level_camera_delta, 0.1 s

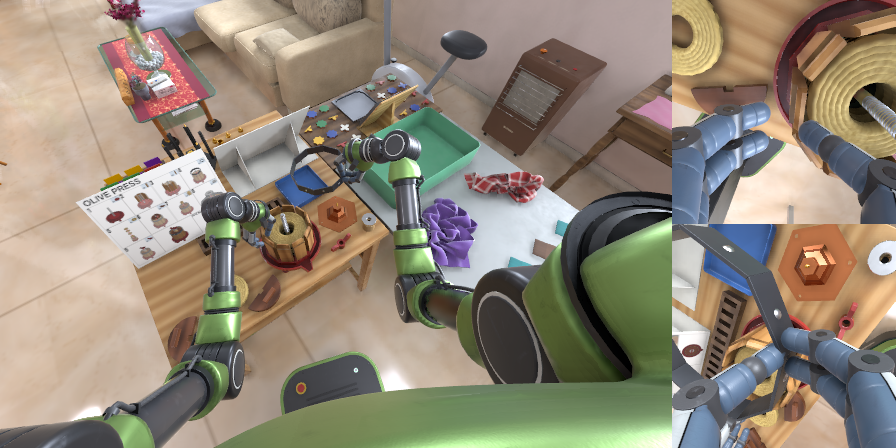R 28 655 568, -30 93 22, 85 37 -38, 0, tips 0 -7 145, 12 7 146, -12 7 146. L -232 777 416, -4 100 -4, 62 5 78, 20, tips 0 19 145, 12 -18 147, -12 -18 147. Base. Camera 1757, 0 86 51, 100 0 0

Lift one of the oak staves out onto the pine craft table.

R500499499501500501500t500523486i500483491m500483491 L509500507500498499501t500500500i500500500m500500500 B500500500
